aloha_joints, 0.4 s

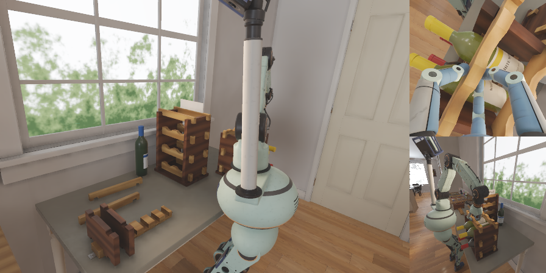R joints 84 37 92 13 75 -77, 73 -443 288, 7 40 -91, 97 -22 -2, 13, tips 0 -23 146, 8 7 142, -8 7 142. Torso joints 303. Base. Camera -223 899 663, 40 -87 -30, -90 -44 7
[1.459, 0.639, 1.604, 0.219, 1.309, -1.351, 0.09, 0.000, -0.023, 0.146, 0.008, 0.007, 0.142, -0.008, 0.007, 0.142, 0.303, 0.000, 0.000, 0.000]

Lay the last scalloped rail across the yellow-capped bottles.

[1.455, 0.657, 1.604, 0.221, 1.290, -1.352, 0.00, 0.000, -0.002, 0.135, 0.009, -0.007, 0.139, -0.009, -0.006, 0.139, 0.303, 0.000, 0.000, 0.000]
